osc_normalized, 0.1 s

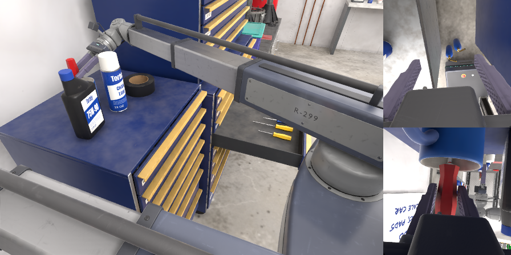R 871 -314 500, 25 87 -43, -96 28 0, 30. L 794 170 365, 0 0 -100, 0 -100 0, 80. Camera 220 242 849, 29 -74 -61, -93 -37 0

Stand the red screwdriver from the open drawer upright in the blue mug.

[0.000, 0.000, 0.000, 0.000, 0.000, 0.000, -0.21, 0.000, 0.000, 0.000, 0.000, 0.000, 0.000, -1.00]
